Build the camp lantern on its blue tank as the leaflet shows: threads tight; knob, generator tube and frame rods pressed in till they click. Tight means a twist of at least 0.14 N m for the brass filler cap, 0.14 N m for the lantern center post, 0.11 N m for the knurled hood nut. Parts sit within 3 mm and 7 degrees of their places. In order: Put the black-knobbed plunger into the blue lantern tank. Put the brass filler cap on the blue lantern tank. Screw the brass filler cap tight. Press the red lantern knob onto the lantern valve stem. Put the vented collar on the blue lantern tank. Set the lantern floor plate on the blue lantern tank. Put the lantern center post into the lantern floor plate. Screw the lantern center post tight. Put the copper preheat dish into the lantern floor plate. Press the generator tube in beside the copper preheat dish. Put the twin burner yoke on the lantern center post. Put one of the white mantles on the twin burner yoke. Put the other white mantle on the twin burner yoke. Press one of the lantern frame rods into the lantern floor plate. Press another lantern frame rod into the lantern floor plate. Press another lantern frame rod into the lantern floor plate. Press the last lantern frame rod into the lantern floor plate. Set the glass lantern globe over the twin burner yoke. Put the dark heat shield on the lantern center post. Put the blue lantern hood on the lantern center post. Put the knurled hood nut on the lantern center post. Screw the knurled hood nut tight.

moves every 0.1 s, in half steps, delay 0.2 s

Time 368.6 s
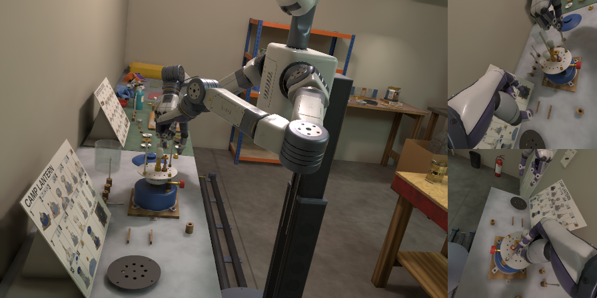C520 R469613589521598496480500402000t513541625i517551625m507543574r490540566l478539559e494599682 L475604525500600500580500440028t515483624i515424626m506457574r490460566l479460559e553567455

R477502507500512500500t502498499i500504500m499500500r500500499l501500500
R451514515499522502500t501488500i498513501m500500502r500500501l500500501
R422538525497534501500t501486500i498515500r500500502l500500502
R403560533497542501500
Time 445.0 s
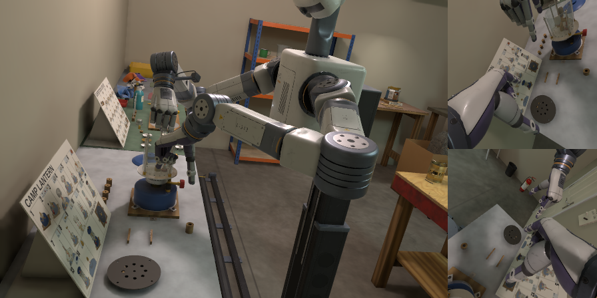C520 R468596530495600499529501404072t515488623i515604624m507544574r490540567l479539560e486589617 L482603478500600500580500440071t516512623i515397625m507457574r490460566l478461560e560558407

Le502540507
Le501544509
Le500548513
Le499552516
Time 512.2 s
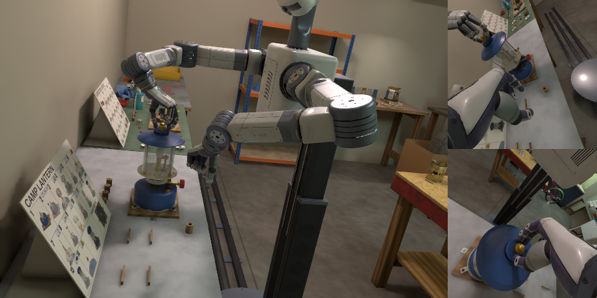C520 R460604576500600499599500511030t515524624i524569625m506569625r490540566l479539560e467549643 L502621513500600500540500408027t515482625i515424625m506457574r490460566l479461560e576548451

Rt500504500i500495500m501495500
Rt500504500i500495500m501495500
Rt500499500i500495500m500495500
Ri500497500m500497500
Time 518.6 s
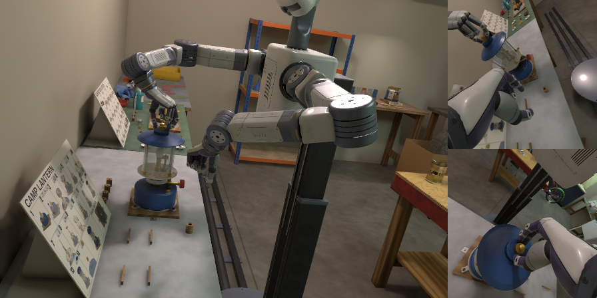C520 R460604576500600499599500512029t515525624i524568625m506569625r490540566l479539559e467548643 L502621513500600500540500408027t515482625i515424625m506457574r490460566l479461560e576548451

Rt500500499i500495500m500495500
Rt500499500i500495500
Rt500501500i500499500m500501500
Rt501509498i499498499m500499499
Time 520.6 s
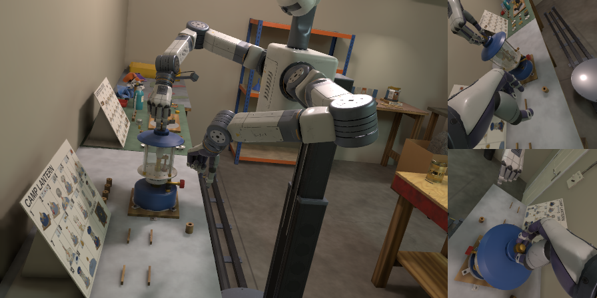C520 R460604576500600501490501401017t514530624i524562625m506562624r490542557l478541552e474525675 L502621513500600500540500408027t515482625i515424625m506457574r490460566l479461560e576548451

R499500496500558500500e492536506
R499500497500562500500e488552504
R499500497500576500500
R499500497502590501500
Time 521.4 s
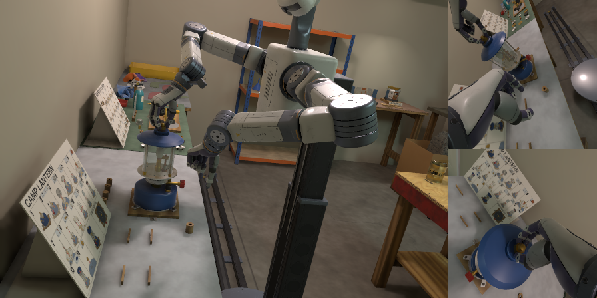C520 R460604576501600500408501461016t513530624i524562625m505562625r490542556l478542551e469533663 L502621513500600500540500408027t515482625i515424625m506457574r490460566l479461560e576548451

R496498499502554501500
R496498499503524499500e498498474
hold
hold
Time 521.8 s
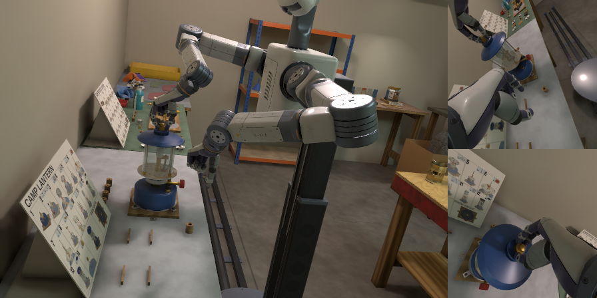C520 R460604576500600500401500510017t513530624i524561625m505562625r490543556l478542551e468534652 L502621513500600500540500408027t515482625i515424625m506457574r490460566l479461560e576548451

R496500499500498500500t505515496m501495498
R496500499500490500500t502507498i499497499m500498499
R498500499500468500500t500499500i500501500m500501500
R499500497502444501500t500498500i500503500m499503500
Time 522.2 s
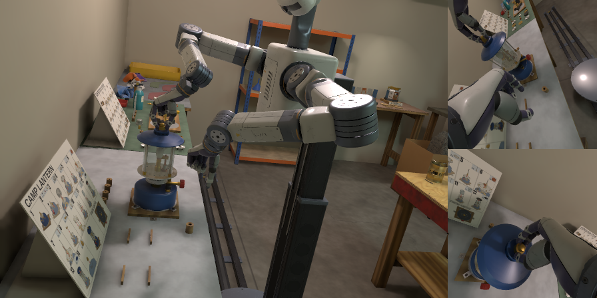C520 R460604576500600500401500510017t514530624i524561625m506562625r490543556l478542551e468534653 L502621513500600500540500408027t515482625i515424625m506457574r490460566l479461560e576548451

R499500497503418499500t500496500i500505500m500505500e512492571
R498500499501398498500t500497500
R499498502498392499500e524492592
R501500504498394499500i500502500r500499501l500499501e524478567
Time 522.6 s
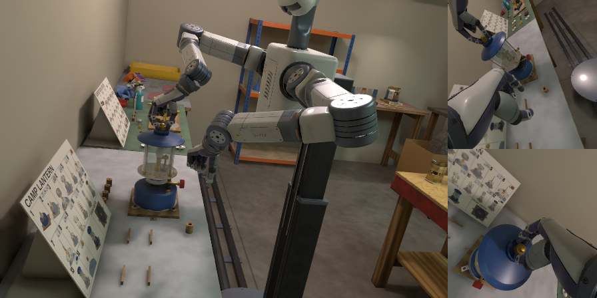C520 R460604576500600501406501465025t514526624i524565625m505566625r490543556l478542551e470533666 L502621513500600500540500408027t515482625i515424625m506457574r490460566l479461560e576548451

R499500502500410500500t501499500m500501500r500499502l500500503
R498500499498424499500t501500500r500498506l501498505e513474519
R499500497498436499500i500501500m501501501r500499504l501497504
R498498499498438499500l501498504
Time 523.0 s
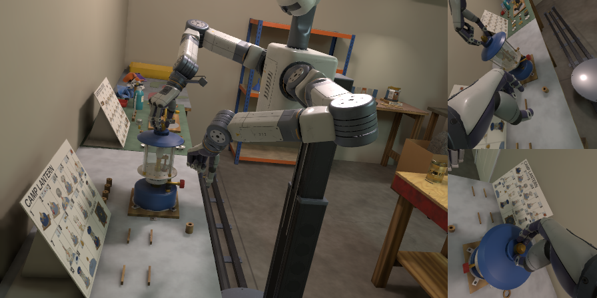C520 R460604576500600501451501413028t514525624i524568625m505568625r490542557l478542553e474528676 L502621513500600500540500408027t515482625i515424625m506457574r490460566l479461560e576548451

R499500502500436500500r500500502l500499503
R497500503500434500500l500500502e491548501
R499500502500434500500r500500502l500500502
R500500500500424500500r500500502
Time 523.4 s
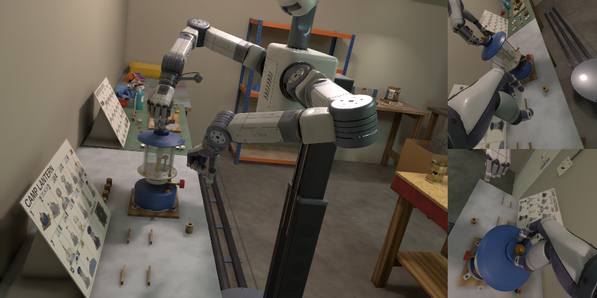C520 R460604576499600501495501400029t514525624i524569625m506569626r490541562l479539558e473533677 L502621513500600500540500408027t515482625i515424625m506457574r490460566l479461560e576548451

R503502499500408500500e480560458
R501502498501396498500r500500502
R501500498500390500500e477534416
R500500500500388500500r500499501
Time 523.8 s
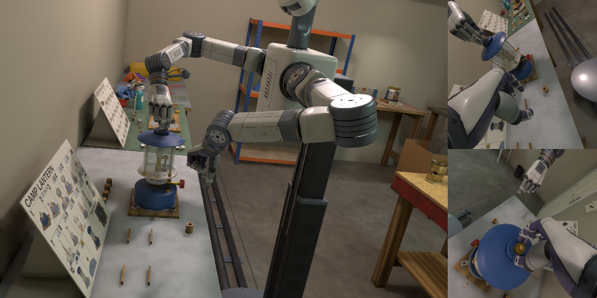C520 R460604576499600500551501414029t514525624i524569625m506569626r490541564l478539559e470545669 L502621513500600500540500408027t515482625i515424625m506457574r490460566l479461560e576547451

R500500500500386500500r500499501e485504394
R500500500502394501500
R498500499502414501500
R500500500504442501500
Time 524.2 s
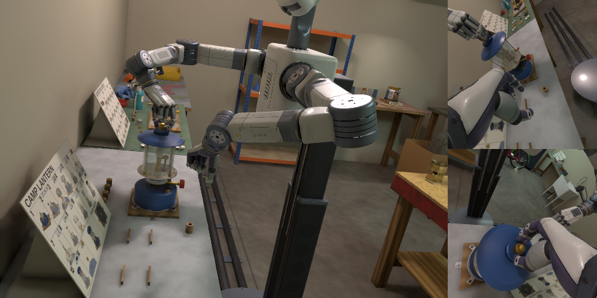C520 R460604576500600498597499477029t514525624i524569625m506569626r490540566l478539559e467547650 L502621513500600500540500408027t515482625i515424625m506457574r490460566l479461560e576548451

R499500502503472503500
R499500502501492503500
hold
hold
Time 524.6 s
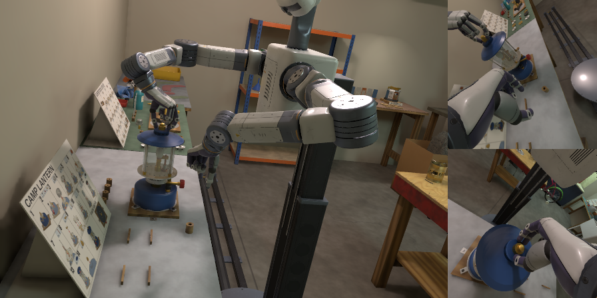C520 R460604576500600499599500511029t514525624i524569625m506569626r490540566l479539559e467548643 L502621513500600500540500408027t515482625i515424625m506457574r490460566l479461560e576548451

hold
R498500499t501505500i500495500m500494500
hold
Ri500495500m500494500
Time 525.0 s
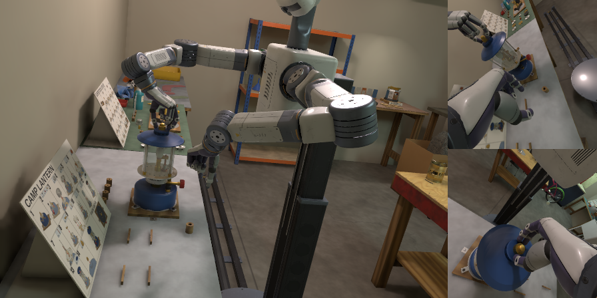C520 R460604576500600499599500511029t514525624i524569625m506568626r490540566l479539559e467548643 L502621513500600500540500408027t515482625i515424625m506457574r490460566l479461560e576548451

Rt500499500i500495500m500494500
Ri500495500m500499499
Rt500501500i500499500m500498499
Rt501509498i499498499m500496498r500500499
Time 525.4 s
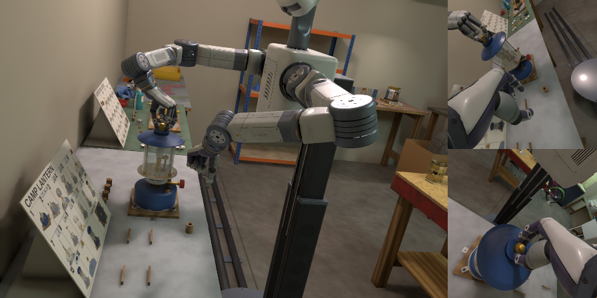C520 R460604576500600500599500511021t515527625i524563626m507563627r490540566l479539559e467548643 L502621513500600500540500408027t515482625i515424625m506457574r490460566l479461560e576548451

Rt502516496i499496498m499493497r500500497l501500497
R500500500500504500500t501514496i499495498
R500500500500526500500t501512497i499494498m499492497r500500497e498496518
R500500500500554500500r500500497l501500498
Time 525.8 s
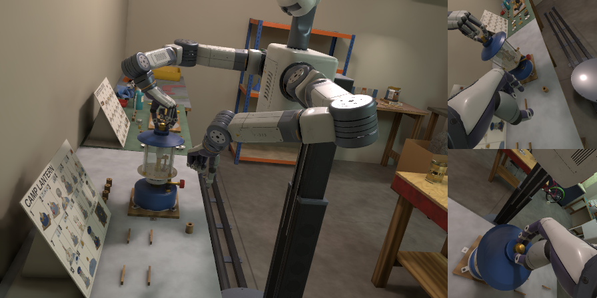C520 R460604576500600500599500511018t515530624i524563625m506563626r490540564l479539558e467548643 L502621513500600500540500408027t515482625i515424625m506457574r490460566l479461560e576548451

R502500501500584500500m500493498l501500498e502502577
R502500501500604500500r500500497l500500498e507496599
R500500500498614499500t501513497r500500497l500500498
R500500500498616499500t502515496i499494498m500493497l500500498e519482601
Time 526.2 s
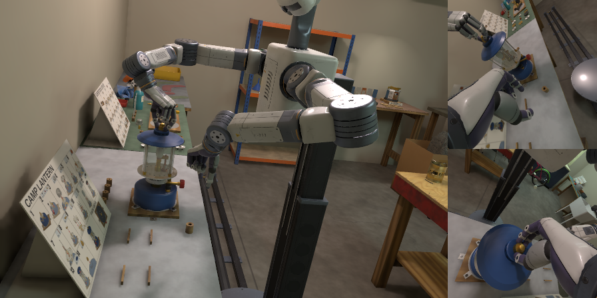C520 R460604576499600500594501467017t515529624i524562625m506561625r491540561l480539555e467547656 L502621513500600500540500408027t515482625i515424625m506457574r490460566l479461560e576548451

R500500500498612499500t502516495i499493498m500492497r499501498l500501498
R501500498499608502500t502517495i498492498e524434567
R501500498497590501500r499501499l500501499e521420539
R501500498498572499500r500501499l500501499
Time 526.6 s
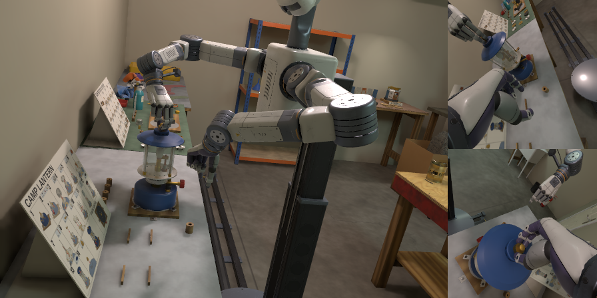C520 R460604576500600501541501409017t515530624i524562625m506561625r490540558l479540552e471540674 L502621513500600500540500408027t515482625i515424625m506457574r490460566l479461560e576548451

R499500497500562500500
R499500497500558500500t502514496i499494498m500493497r500501499l500501499
R501500498500556500500t502516495i499493498m500492497r500501499e510446484
R501500498500556500500t502512497i499495499m500495498e501488496
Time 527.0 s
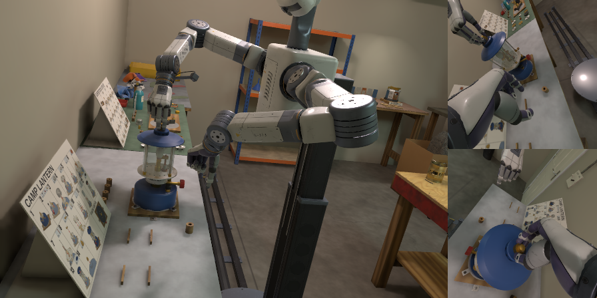C520 R460604576500600501490501401017t514530624i523562625m506561626r490541557l478541551e474524675 L502621513500600500540500408027t515482625i515424625m506457574r490460566l479461560e576548451

R501500498500554500500t502513496i499495498r500502499e494528506
R501500498500558500500t503516495i499494498m500493497e488552511
R501502498500574500500t503518494i499493497m500492496e482570498
R499500497500594500500t504517495
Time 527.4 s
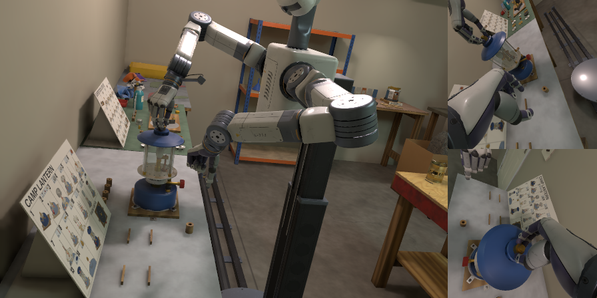C520 R460604576500600500453500412017t513529624i524561625m506562626r490543556l478542551e474527675 L502621513500600500540500408027t515482625i515424625m506457574r490460566l479461560e576548451

R499500497500610500500
R499500497502614501500
R499500497502604501500e481508407
R499498497502584501500
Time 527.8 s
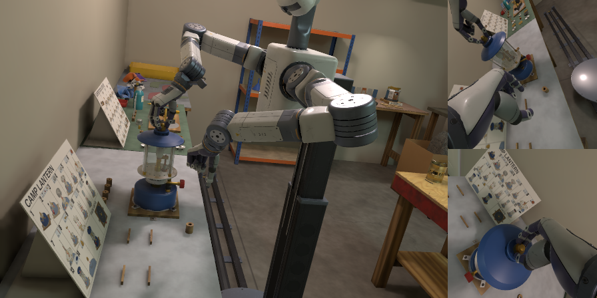C520 R460604576500600499408500461016t514530624i524561625m506562625r490543556l478542551e469535664 L502621513500600500540500408027t515482625i515424625m506457574r490460566l479461560e576548451

R498498499502554501500
hold
hold
R498498499503498499500t505516495i499494498m500492497
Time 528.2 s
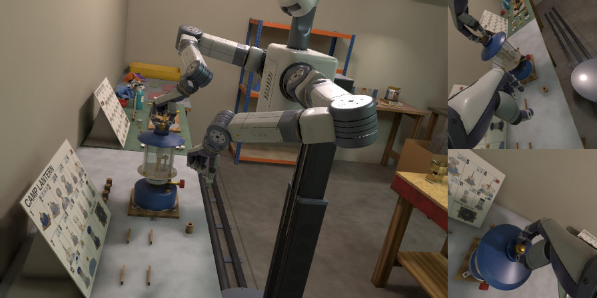C520 R460604576500600499401500511017t513530624i524561625m506562625r490543556l478542551e468536653 L502621513500600500540500408027t515482625i515424625m506457574r490460566l479461560e576548451

R499498497503492499500t502507498i499497499m500497499
R499498497500470500500t500499500i500501500m500501500
R499500497500444500500t500498500i500503500m500503500e506492551
R500500500501416498500t500496500i500505500m500505500
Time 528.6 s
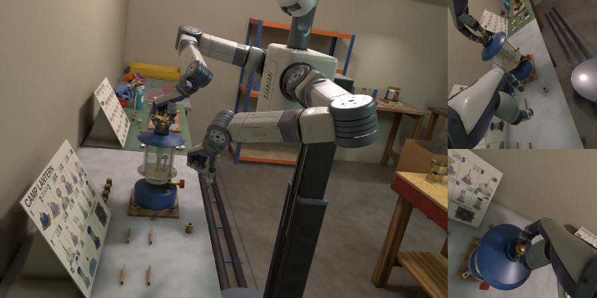C520 R460604576500600500400500506018t513529624i524561625m506562625r490543556l478542551e468536655 L502621513500600500540500408027t515482625i515424625m506457574r490460566l479461560e576548451

R500500500501398498500t500497500e519492595
R501500503500394500500
R501500504500400500500t501499500i500502500m500502500r500499502l500499502e523480565
R499500504500412500500r500498506l501498505
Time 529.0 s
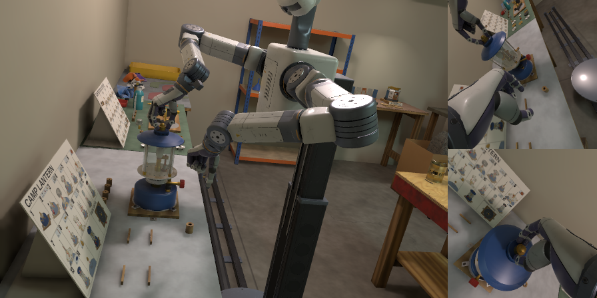C520 R460604576500600501415501447027t513525624i524566625m506567625r490543556l478542551e471534671 L502621513500600500540500408027t515482625i515424625m506457574r490460566l479461560e576548451

R498500499498424499500i500502501r500498504l500499504
R498500499499432497500t501500500m500501500r500497504
R497500501499434497500r500498504l500500502
R497500501498436499500e499514504
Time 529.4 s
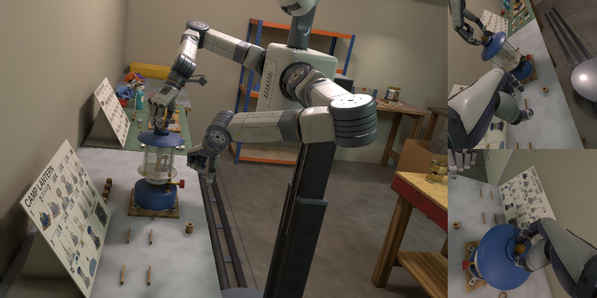C520 R460604576500600501460501408029t514525624i524568625m506568625r490541560l478540555e474530677 L502621513500600500540500408027t515482625i515424625m506457574r490460566l479461560e576548451

R498500499500436500500l500500502
R500500500500434500500r500500502l500500502
R502500501500424500500e487558483
R500502500500410500500r500501502l501499502
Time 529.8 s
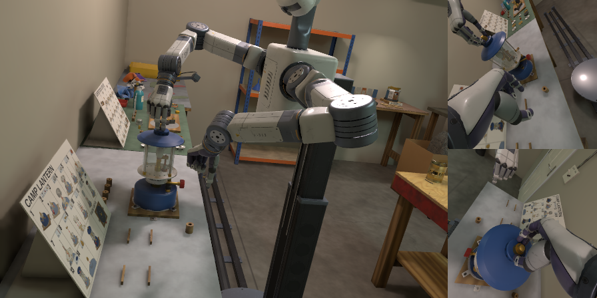C520 R459604576500600501505501400029t515525624i524569626m506569626r490539564l478540557e473537677 L502621513500600500540500408027t515482625i515424625m506457574r490460566l479461560e576548451

R500500500500398500500e479548438
R501502498501390498500
R501500498500386500500e480516403
R501502498500386500500
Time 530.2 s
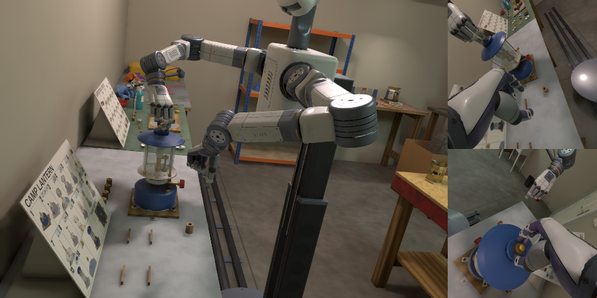C520 R460604576499600500565500424029t515525624i524569626m506569626r490540566l479539559e469547665 L502621513500600500540500408027t515482625i515424625m506457574r490460566l479461560e576547451

R500498500502396501500
R500500500502412501500e497492415
R499500502502436501500
R497500503503470503500
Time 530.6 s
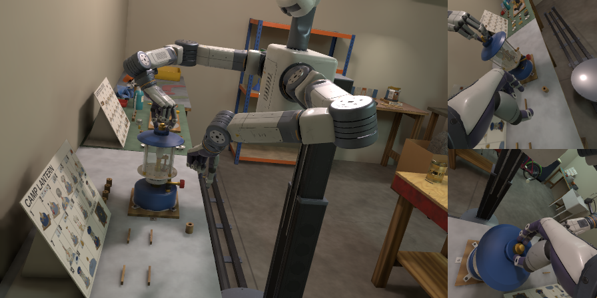C520 R460604576501600499600499491029t515525624i524569626m506569626r490540566l479539559e467548646 L502621513500600500540500408027t515482625i515424625m506457574r490460566l479461560e576548451

hold
R499500502
R500500500500500500500
hold
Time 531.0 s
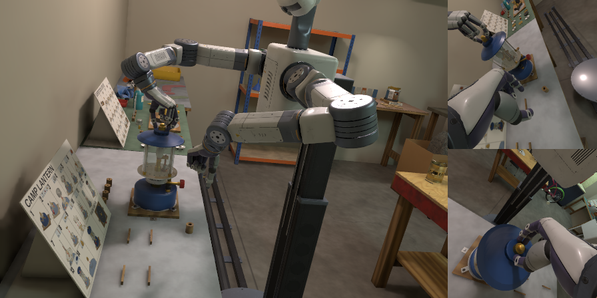C520 R460604576500600500599500511029t515525624i524569626m506569626r490540566l479539559e467547643 L502621513500600500540500408027t515482625i515424625m506457574r490460566l479461560e576548451

hold
Rt500505500i500494500m500495500
hold
Ri500493500m500494500
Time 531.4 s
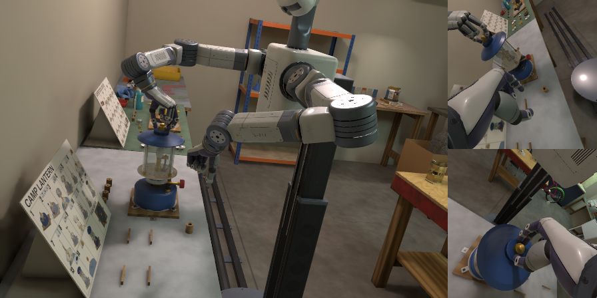C520 R460604576500600500599500511029t515525624i524568626m506569626r490540566l479539559e467547643 L502621513500600500540500408027t515482625i515424625m506457574r490460566l479461560e576548451

Rt500501500i500493500m500494500
Rt500499500i500498500m500494500
Rt501506499i499496499m500498499r500500499
Rt502514496i498494497m500496497r500500497l500500498
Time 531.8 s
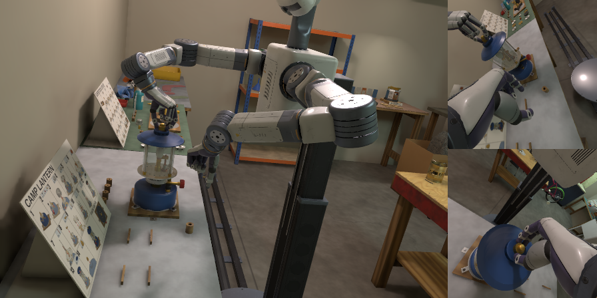C520 R460604576500600500599500511020t514528624i524562627m506563626r490540566l479539559e467547643 L502621513500600500540500408027t515482625i515424625m506457574r490460566l479461560e576548451

Rt502517495i498492497m500495496
R500500500500512500500t501512497i499494498m500495498r500500497l501500497
R500500500500538500500i499493498m500495498r500500497
R500500500500566500500l501501497
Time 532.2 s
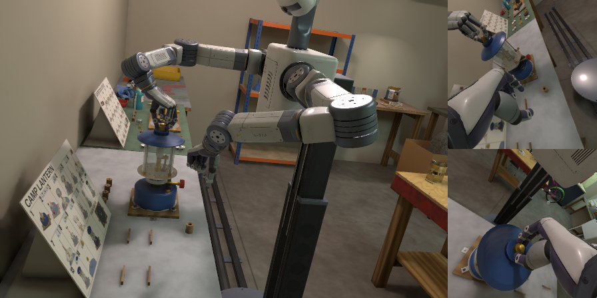C520 R460604576500600500599500510018t515530624i524562626m506563625r490540564l479539558e467547643 L502621513500600500540500408027t515482625i515424625m506457574r490460566l479461560e576548451

R500500500500592500500t501512497r500500497e504500583
R500500500500608500500t502512497i499492498r500500497l500500498
R500500500498612499500t502513496i499492497m499494497l500500498e514484604
R500500500497614501500t503515496i498491497m499493497r499501497l500500498
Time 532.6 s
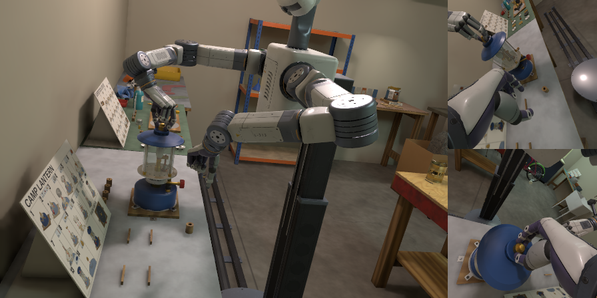C520 R460604576500600501591501459017t514530624i524562626m507562625r491540560l479540554e467548659 L502621513500600500540500408027t515482625i515424625m506457574r490460566l479461560e576547451

R501500498499614502500t503516495l500501498e524458586
R501498498498602499500e523432558
R501500498498584499500r500501499l500501499
R499500497500568500500r500501499l500501499
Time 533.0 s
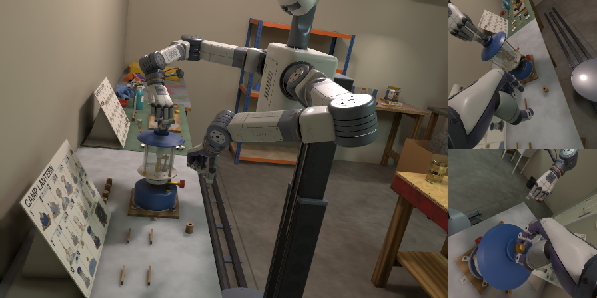C520 R460604576499600501534501406017t514530624i524561625m506561625r490541557l479540552e472539675 L502621513500600500540500408027t515482625i515424625m506457574r490460566l479461560e576547451

R499498497499562502500e513424492
R501500498500560500500e511432485
R501500498500558500500r500502499e505470491
R501500498500556500500e496518505
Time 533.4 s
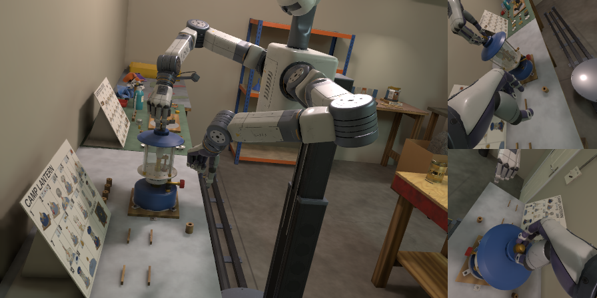C520 R460604576499600501484501401017t514530624i524561626m506561625r490542556l478541551e474524675 L502621513500600500540500408027t515482625i515424625m506457574r490460566l479461560e576548451

R501500498500558500500e490548509
R498500499500568500500
R499500497500586500500
R499500497500598500500
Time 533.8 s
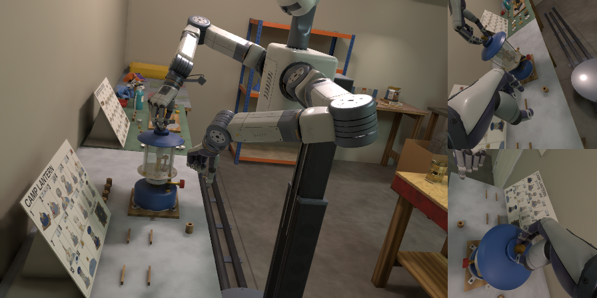C520 R460604576500600501446501416016t513530624i524561625m506562625r490543556l478541551e473530675 L502621513500600500540500408027t515482625i515424625m506457574r490460566l479461560e576548451

R499498497500608500500
R499498497502608501500
R498498499502594501500e485508406
R498498499502570501500
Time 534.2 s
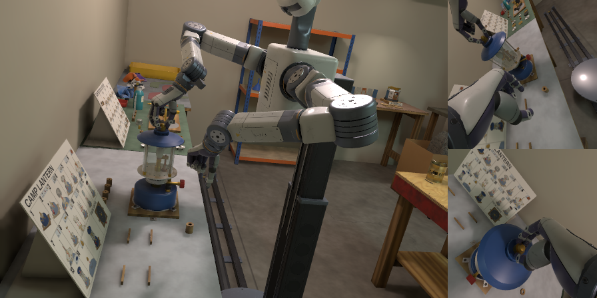C520 R460604576501600499404501470016t513530624i524561625m506562625r490543556l478541551e469533661 L502621513500600500540500408027t515482625i515424625m506457574r490460566l479461560e576548451

R498498499502538501500
R498498499502514501500t506516495
hold
hold
